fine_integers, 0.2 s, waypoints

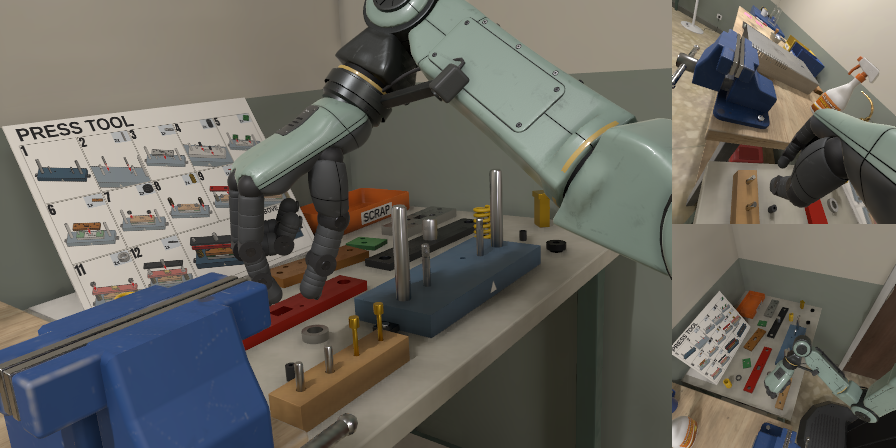R 441 14 123, 5 6 -100, 57 82 7, 6, tips 19 38 149, 21 74 150, 8 52 89, -14 49 80. Base. Camera 76 406 306, 60 -76 -24, -80 -60 -8
44058,1444,12258,9400,29682,1052,562,1936,3828,14899,2123,7369,15009,798,5231,8931,-1363,4874,8003,0,0,0

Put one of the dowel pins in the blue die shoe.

42825,2590,10553,9318,29740,1132,577,2002,3823,14891,2114,7415,15018,793,5251,8867,-1365,4873,8014,-1,0,0
